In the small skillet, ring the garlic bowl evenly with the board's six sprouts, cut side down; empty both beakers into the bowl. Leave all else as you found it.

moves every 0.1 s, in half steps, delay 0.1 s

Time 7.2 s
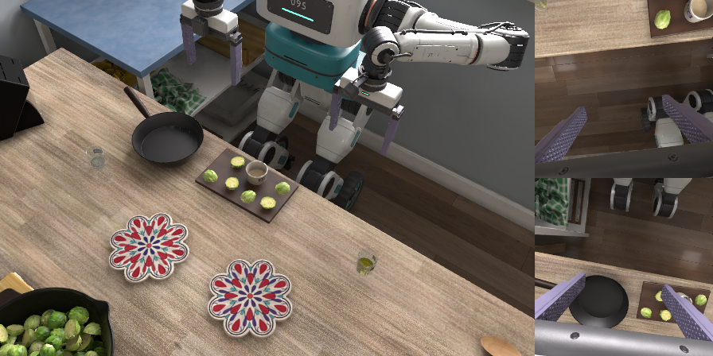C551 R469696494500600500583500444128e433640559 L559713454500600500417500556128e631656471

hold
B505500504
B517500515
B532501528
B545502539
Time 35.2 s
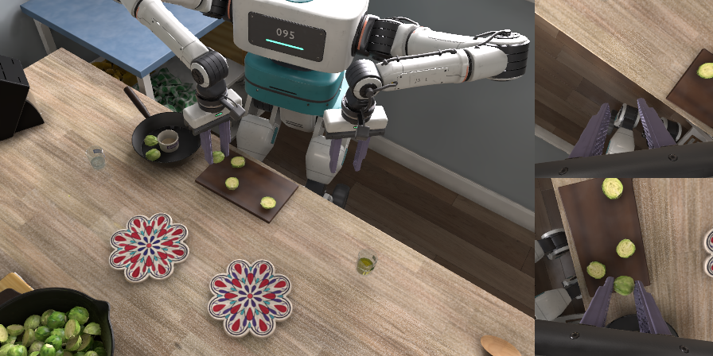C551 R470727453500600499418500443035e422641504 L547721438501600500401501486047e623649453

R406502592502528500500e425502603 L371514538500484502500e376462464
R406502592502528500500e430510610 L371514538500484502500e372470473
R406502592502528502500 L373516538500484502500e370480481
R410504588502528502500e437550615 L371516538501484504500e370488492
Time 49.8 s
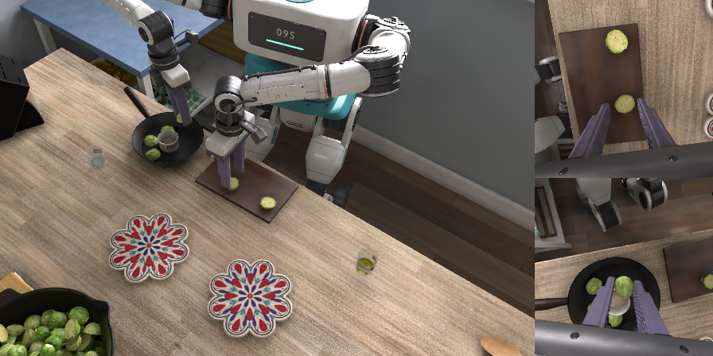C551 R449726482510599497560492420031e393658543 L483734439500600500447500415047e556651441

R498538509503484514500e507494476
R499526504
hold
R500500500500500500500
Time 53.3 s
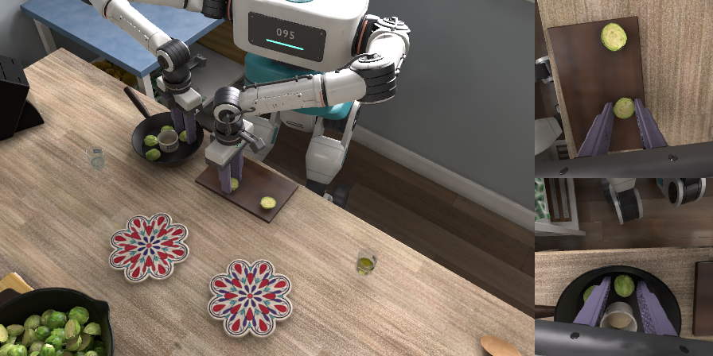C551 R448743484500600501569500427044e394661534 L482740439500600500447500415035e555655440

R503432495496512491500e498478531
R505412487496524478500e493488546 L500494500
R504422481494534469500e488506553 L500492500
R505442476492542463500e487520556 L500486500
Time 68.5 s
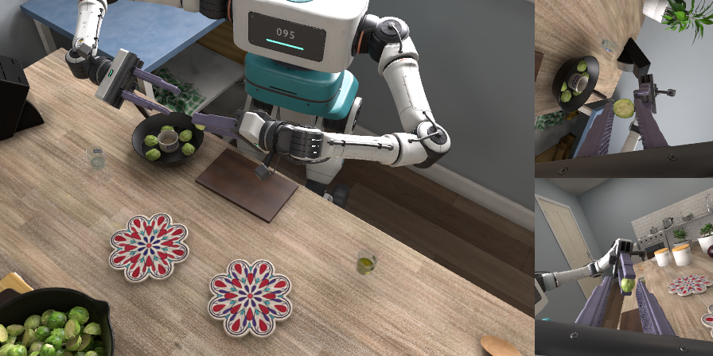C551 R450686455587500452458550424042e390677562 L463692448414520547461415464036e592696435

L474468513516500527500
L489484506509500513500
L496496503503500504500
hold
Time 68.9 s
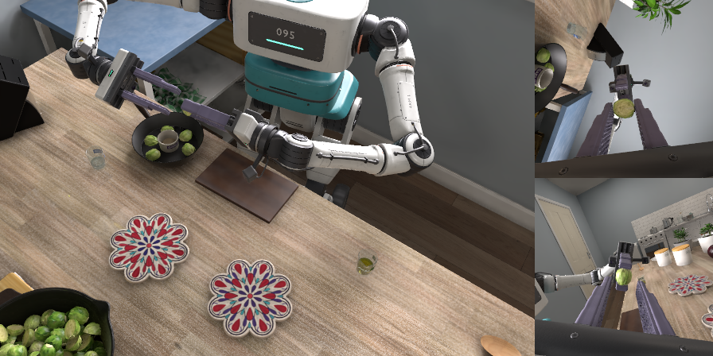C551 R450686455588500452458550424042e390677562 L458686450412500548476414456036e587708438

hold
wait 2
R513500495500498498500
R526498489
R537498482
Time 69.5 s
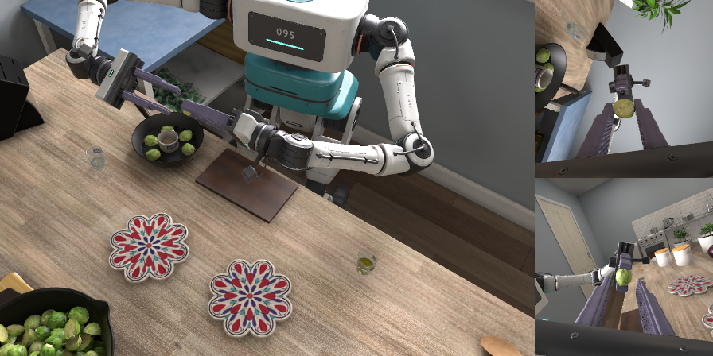C551 R451686455588500452459550424042e390677562 L458686450412500548476414456036e587708438

R541500480500500500497e499490476
R537500480
R529498484
R517500493
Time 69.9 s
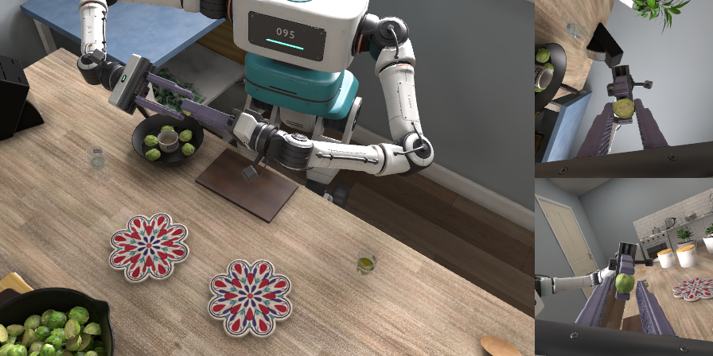C551 R459686451588499453459550423042e389676556 L458686450412500548476414456036e587708438

R505500497500500500497
R500500500
R498500500500500500497
hold
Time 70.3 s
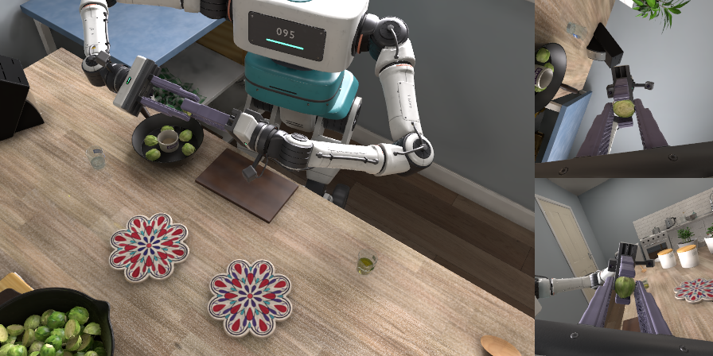C551 R461686449588500453459550424036e389676555 L458686450412500548476414456035e587708438

R500500500500500500497
hold
hold
hold
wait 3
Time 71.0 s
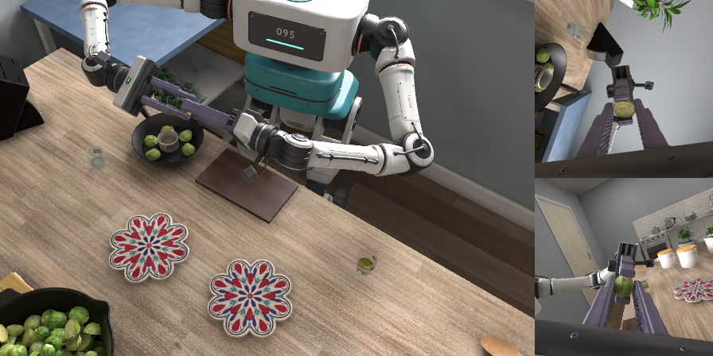C551 R461686449588500452459550424031e389676555 L458686450412500548476414456036e587708438

L500500500500500500530
hold
hold
hold
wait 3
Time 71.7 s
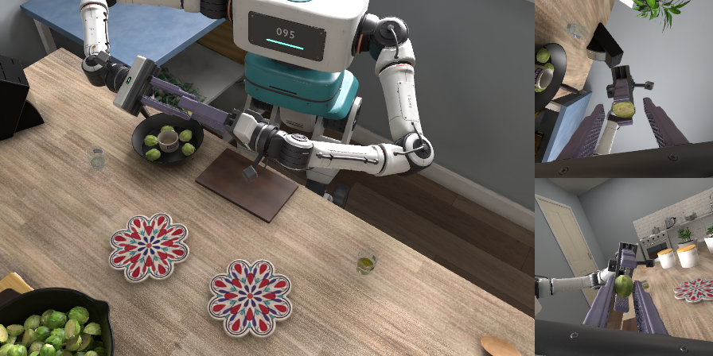C551 R461686449588500453459550424030e389676555 L458686450412500548476414456066e587708438

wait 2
R485502507 L516500491
R471506516505502505500 L536502478502498498500
R465524519516502519500 L564514463509492492500
R467542519528502535500 L588526450515486485500
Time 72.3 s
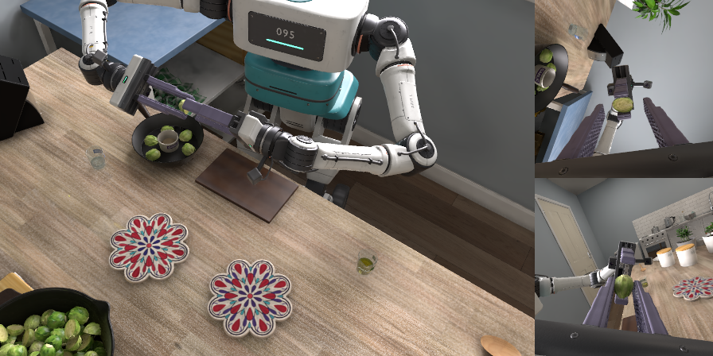C551 R458687451588502452458550425030e390676557 L462686448412501547475414455066e590708438

R476556513535502544500 L602534439520482480500e607480525
R484558511538504545500 L603540436522478475500
R486560509538506547500 L603542436523478475500
R484558509538506547500e508446468 L603542436525478474500
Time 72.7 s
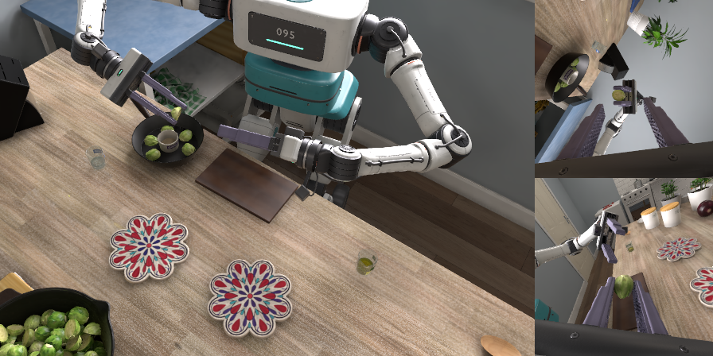C551 R453697454581538455441552438030e390671559 L483693435407508535471425440066e612704444

R483558507538508547500 L605544436525476474500
R482556510536508548500 L605544436525476474500
R480556514537510550500 L605542436526476476500
R478552513535510550500e523446440 L605544436524476479500
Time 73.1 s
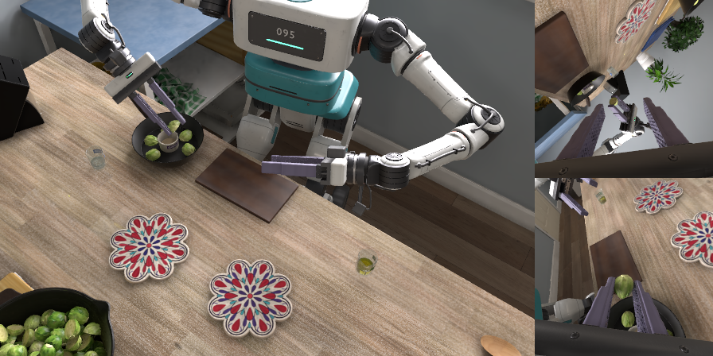C551 R449710457558574468421542455030e392659552 L506703421404521520471444422066e630697453

R480550512533510551500 L605544436524474479500
R478550513532512549500e536450425 L605544436526472478500
R478552513530512547500e541462420 L607544435526472478500
R480554512527510543500e543472420 L608544437527472480500
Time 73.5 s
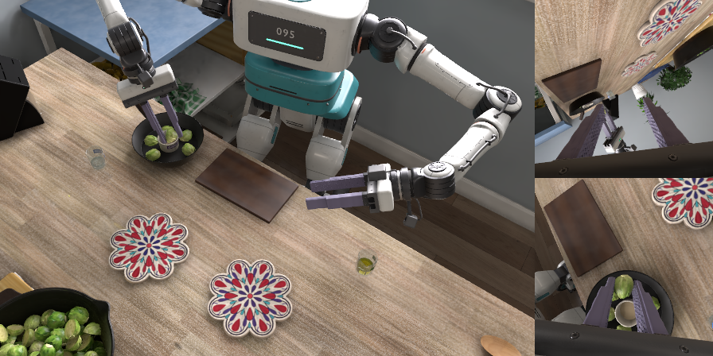C551 R444721459524596486406519470030e399647537 L530712407406534506481465408066e639691462

R487548509518508531500e531486441 L608544437527472480500
R495538505509504514500e512504467 L608544437527472480500
R498522502e500512488 L604540438525472481500
R500508500 L597538444523472481500
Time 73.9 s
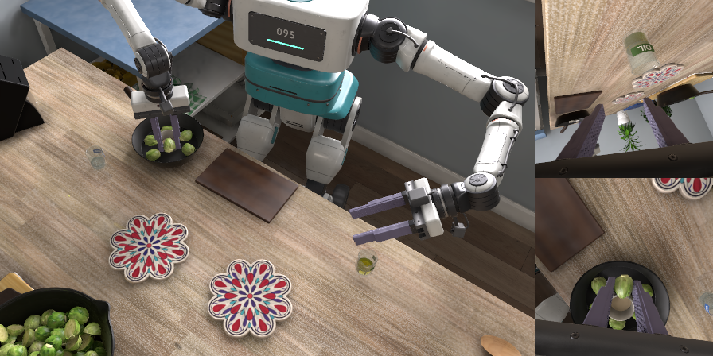C551 R441732461500600500403500477030e405644524 L554722393412547495498487401066e643688466

L573530459518478486500
L545520472511486492500
L520510488
L507504496
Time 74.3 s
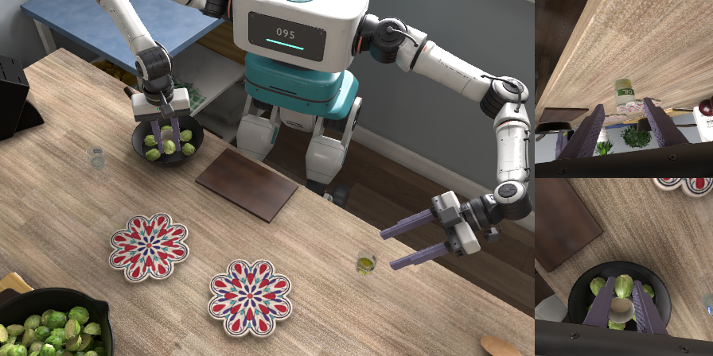C551 R441733461500600500403500477030e405645524 L570728384418556489514500401066e642688465

hold
hold
R500510500
R500524500
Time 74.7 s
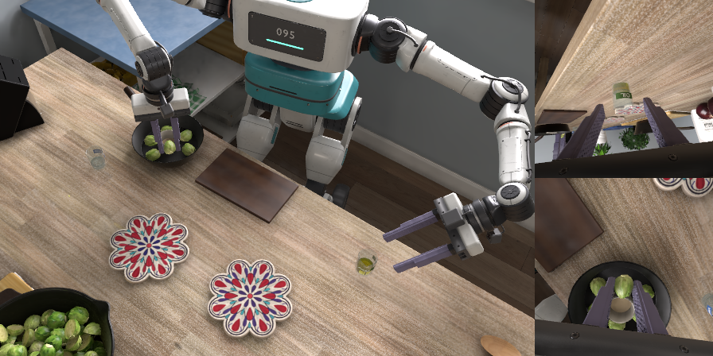C551 R441733461500600500403500477030e405645524 L571729384419557488514500401066e642688465

R500536500
R500540500500500502500e494522489
R500536500e492526489
R500528500500500500509e491524494
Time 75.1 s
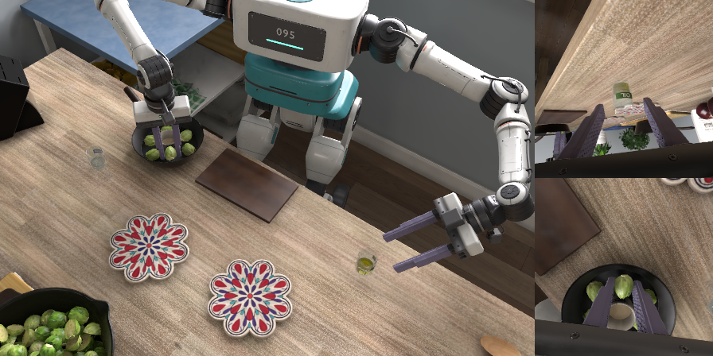C551 R441739461500600500403500477030e404648522 L571729384419557488514500401066e642688465

R500514500
hold
R500500500
R500498500
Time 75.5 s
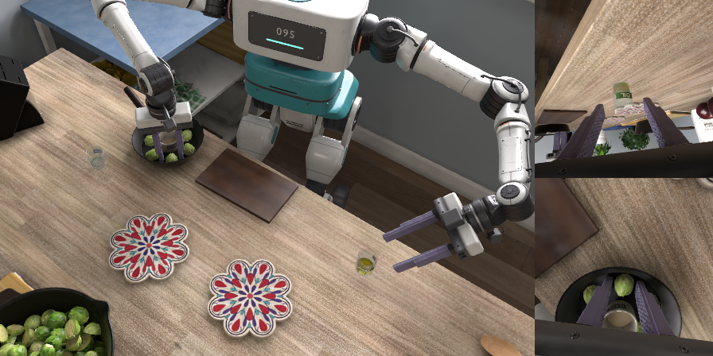C551 R441743461500600500403500477039e403652521 L571729384419557488514500401066e642688465

R500484500
R500464500498500500500
R494432501495500497500
R486408503492500489527
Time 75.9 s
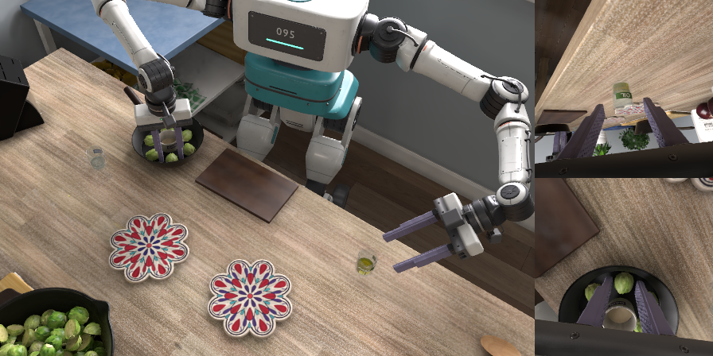C551 R441739461500600500403499477039e403650522 L571729384419557488514500401066e642688465

R468402504481498477500
R451410508469496468500
R439424510461496461500 L498498500
R433442510458496462500
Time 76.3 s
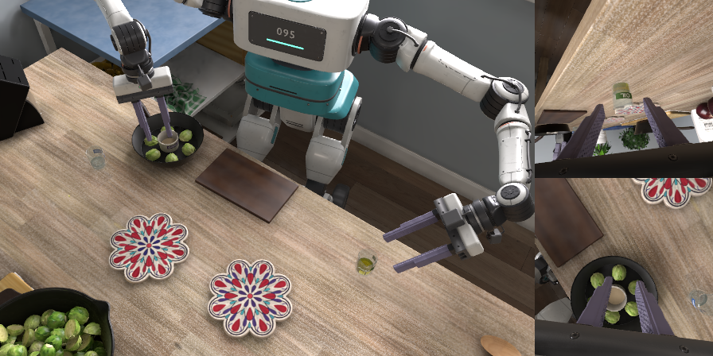C551 R435719462515598485404511475039e395653542 L571729384419557488514500401066e642688465

R416470509453502471500
R402496512449508482500
R399528514450514496500
R399550514453522508500
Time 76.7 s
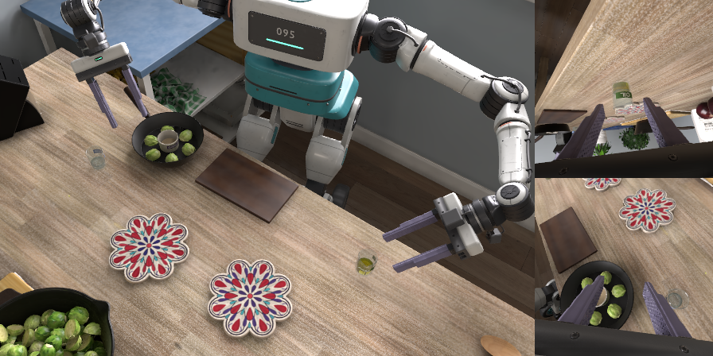C551 R417712464536580452408523469066e391672570 L571729384419557488514500401066e642688465

R407562513458524515500e543584600
R416564511463524520500
R440550506475518515500
R463534508486512509500
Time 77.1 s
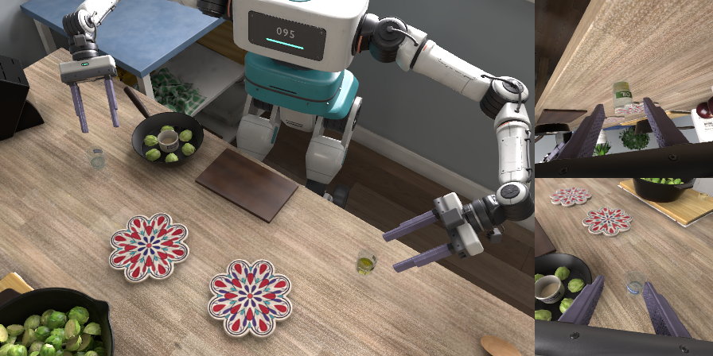C551 R396724467519562424402505480066e400690591 L571728384419557488514500401066e642688465

R482516504493508506500
R494504501
R500500500500500500500
R500500500
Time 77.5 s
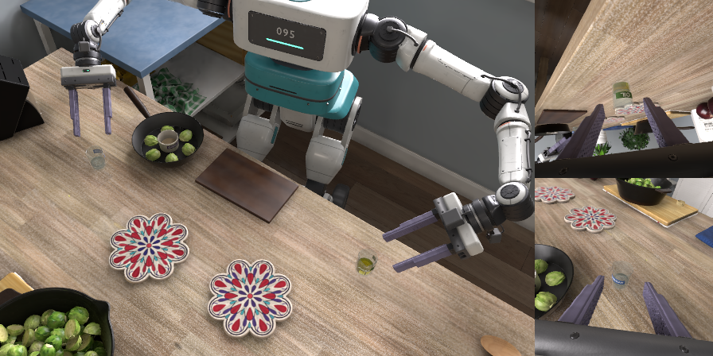C551 R391728468511557419401499486066e403693596 L571729384419557488514500401066e642688465

hold
R502500498
R506508489
R510518480502500498500
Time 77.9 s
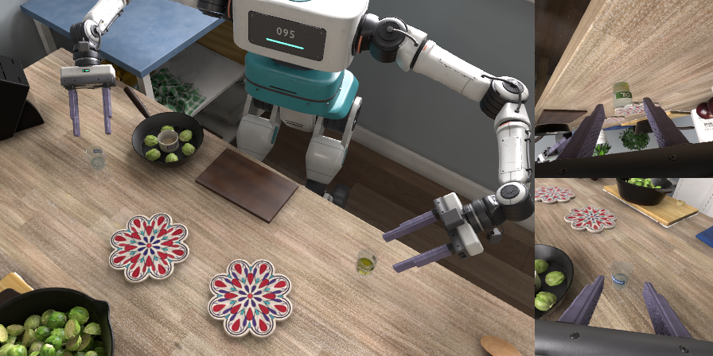C551 R391728468511557419401499486066e402693595 L571729384419557488514500401066e642688465

R510524469e478468474
R511528461e474460464
R510530459e475466458
R506526460
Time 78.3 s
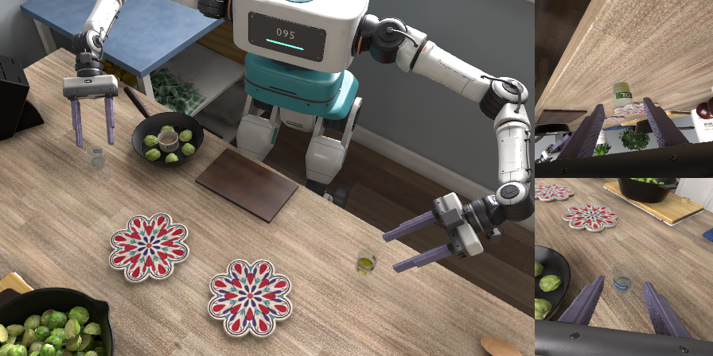C551 R394733462512558419401500486066e398687590 L571729384419557488514500401066e642688465

R505524466
R503520475500500500497
R501510485
hold
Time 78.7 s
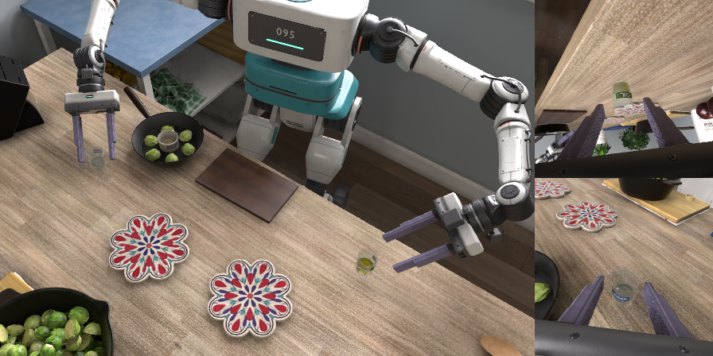C551 R395738454512558419401500485066e394682581 L571729384419557488514500401066e642688465

hold
R500500502500500500497
hold
R500500500500500500497
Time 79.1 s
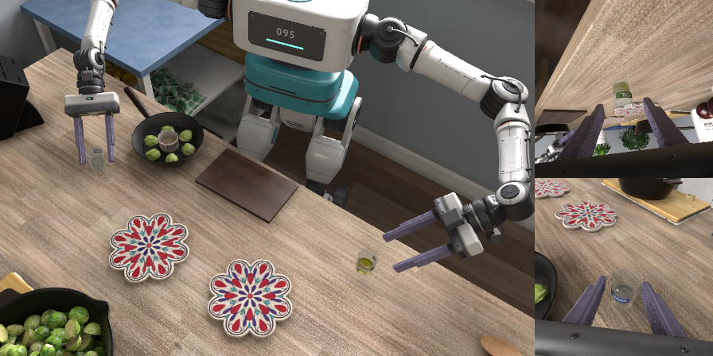C551 R395739454512558419401500486060e394682581 L571729384419557488514500401066e642688465

hold
R500500500500500500497
hold
R500500500500500500497
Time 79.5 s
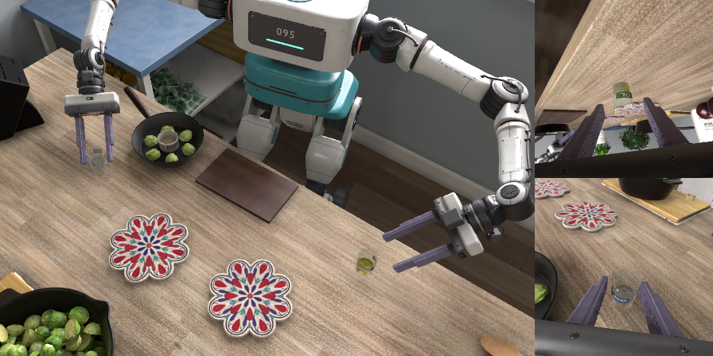C551 R395739454512558419401500486054e394682581 L571729384419557488514500401066e642688465

hold
R500500500500500500497
hold
R500500500500500500497
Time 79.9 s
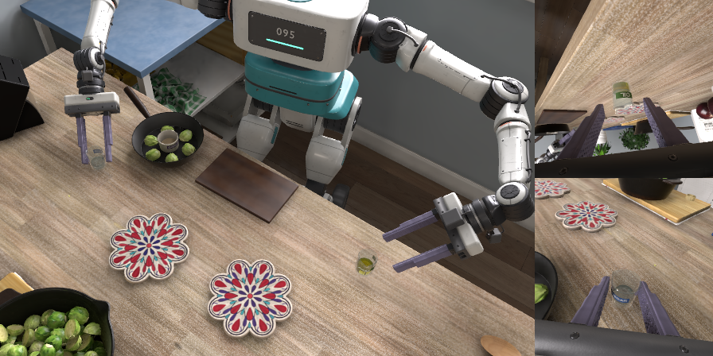C551 R395739454512558419401501486048e394682581 L571729384419557488514500401066e642688465

hold
R500500500500500500497
hold
R500500500500500500497
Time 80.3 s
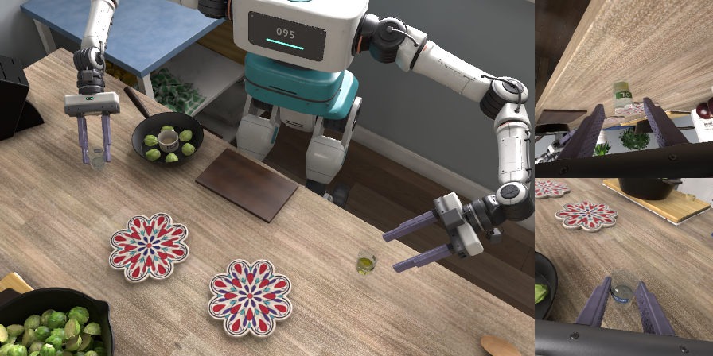C551 R395739454512558419401501486042e394682581 L571729384419557488514500401066e642688465

hold
R500498500
R500490500
R500478500
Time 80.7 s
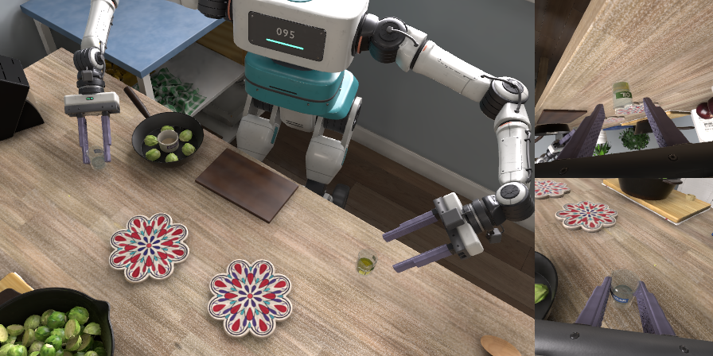C551 R395739454512558419401501486042e394682581 L571729384419557488514500401066e642688465

R500460500
R505444503500496500500
R521432512500484500500
R539432521500470500500
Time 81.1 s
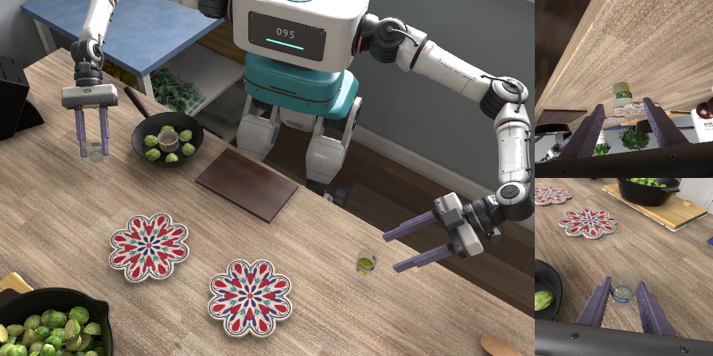C551 R395731454513558419401500485042e395682582 L571729384419557488514500401066e642688465

R553454530500458500500
R560478535500452500500
R560494537498450498500
R563502538498450498500
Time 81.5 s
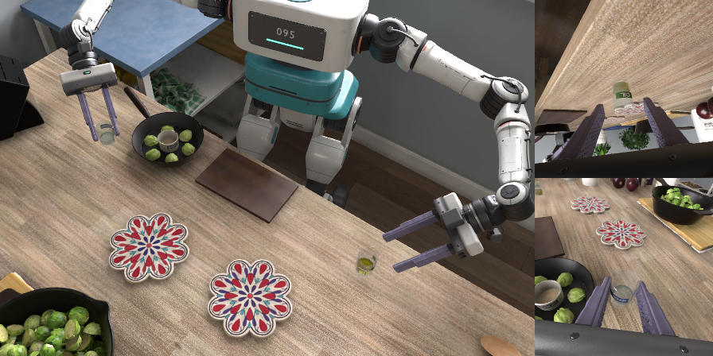C551 R406721460535558426410500457042e395683584 L571729384419557488514500401066e642688465

R561506541500450500500
R561504541500450500500
R559504541500452500500
R558506543500452500500
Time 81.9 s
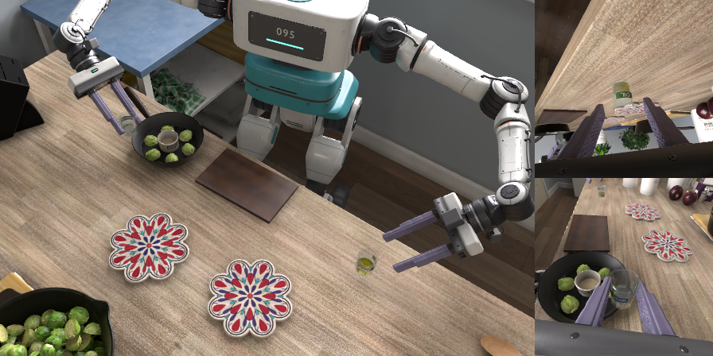C551 R419721469560557444432500427042e394681580 L571729384419557488514500401066e642688465

R558506543500450500500
R556506544502450500500
R556508546508456500500
R553512542517464503500
